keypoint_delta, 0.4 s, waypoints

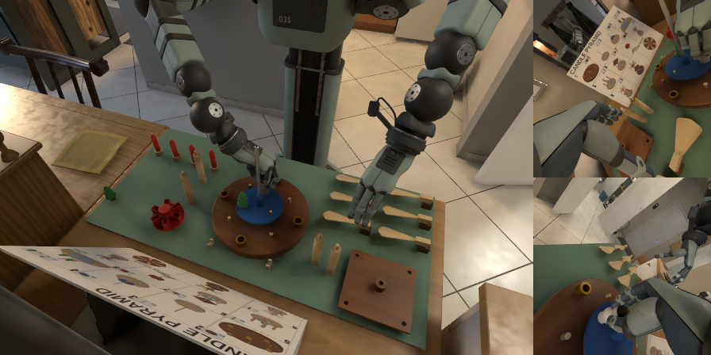R -18 557 476, 7 99 -14, 96 -10 -25, 8, tips 13 27 104, 20 47 105, 5 50 105, -8 36 47. L 180 484 367, 1 100 0, 66 0 75, 81, tips 13 10 103, 18 -89 104, 3 -89 105, -11 -90 102. Base. Camera 646, -2 75 66, 100 2 0

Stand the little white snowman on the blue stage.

R500500500495500502503499499t500499500i500501500m500501500r500500500 L500500500 B500500500
